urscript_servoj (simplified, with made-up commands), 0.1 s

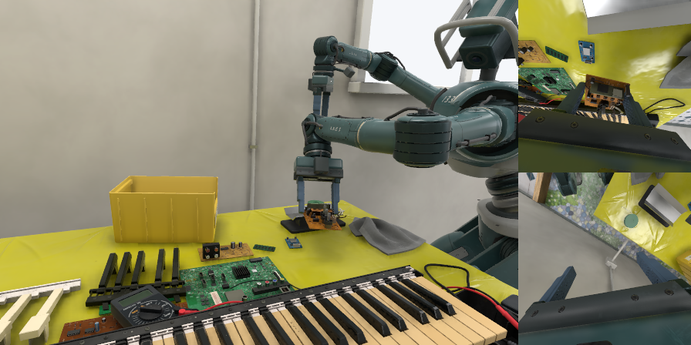R joints 120 0 -100 63 -59 96 -119, 479 41 1036, 0 0 -100, 0 100 0, 110. L joints 83 64 -87 109 73 -116 157, 389 401 842, -19 48 -86, -91 -41 -3, 68. Torso joints 276. Camera 242 1123 1105, 37 -90 -24, -92 -39 3
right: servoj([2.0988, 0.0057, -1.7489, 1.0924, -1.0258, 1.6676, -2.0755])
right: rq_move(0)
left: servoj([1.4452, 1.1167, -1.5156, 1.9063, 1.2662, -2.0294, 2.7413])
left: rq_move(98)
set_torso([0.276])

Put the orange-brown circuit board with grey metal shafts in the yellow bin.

left: servoj([1.4808, 1.0781, -1.5207, 1.8377, 1.1552, -1.9982, 2.5353])
left: rq_move(121)
